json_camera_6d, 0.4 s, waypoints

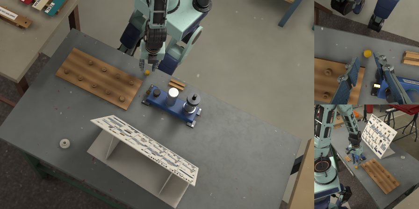R -39 -164 1636, -13 35 93, 99 3 13, 38. Base. Camera 1495, 12 -40 -91
{"arm": {"position": [-0.039, -0.164, 1.636], "rotation": [-0.015, -0.937, 0.348, 0.992, 0.031, 0.126], "gripper": 0.038}, "base": [0.000, 0.000, 0.000]}

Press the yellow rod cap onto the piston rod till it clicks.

{"arm": {"position": [-0.043, -0.148, 1.677], "rotation": [-0.017, -0.939, 0.345, 0.992, 0.028, 0.126], "gripper": 0.038}, "base": [0.000, 0.000, 0.000]}
